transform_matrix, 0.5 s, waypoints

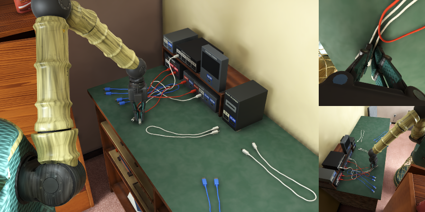R 620 -360 843, -12 -1 -99, 20 -98 -1, 10. Base. Camera -583 -614 1862, 78 11 -62, 11 -99 -3
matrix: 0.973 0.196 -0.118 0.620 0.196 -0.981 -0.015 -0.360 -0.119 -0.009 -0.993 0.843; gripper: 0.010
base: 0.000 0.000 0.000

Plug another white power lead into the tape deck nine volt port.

matrix: 0.903 0.414 -0.115 0.659 0.412 -0.910 -0.044 -0.360 -0.123 -0.008 -0.992 0.926; gripper: 0.000
